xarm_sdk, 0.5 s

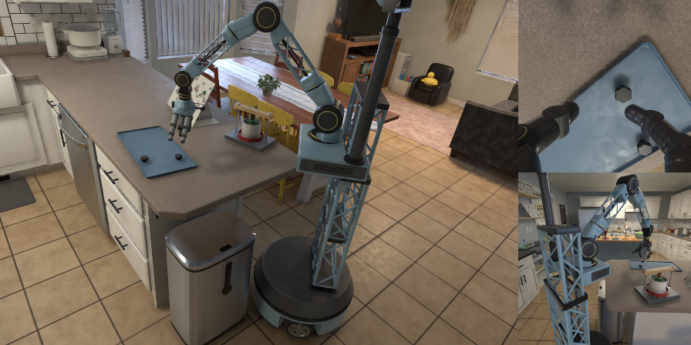R 746 -22 149, 0 1 -100, 2 100 1, 56, tips 0 -44 176, 30 125 157, 0 36 178, -30 124 157. Base. Camera 248 1515 923, 6 -85 -52, -99 -13 10
arm.set_servo_cartesian([745.6, -22.3, 149.3, 179.6, 0.3, 178.6])
arm.set_gripper_position(315)
arm.move_thumb(0.0, -44.0, 175.8)
arm.move_index(30.3, 124.9, 156.9)
arm.move_middle(0.0, 35.7, 178.2)
arm.move_ring(-30.3, 124.5, 156.7)
base.move(0.0, 0.0, 0.0)

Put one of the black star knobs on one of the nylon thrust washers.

arm.set_servo_cartesian([769.8, 17.7, 70.1, 180.0, 0.7, 180.7])
arm.set_gripper_position(277)
arm.move_thumb(0.0, -39.2, 175.8)
arm.move_index(30.3, 124.6, 156.6)
arm.move_middle(0.0, 33.4, 177.5)
arm.move_ring(-30.3, 124.4, 157.0)
base.move(0.1, 0.0, 0.0)
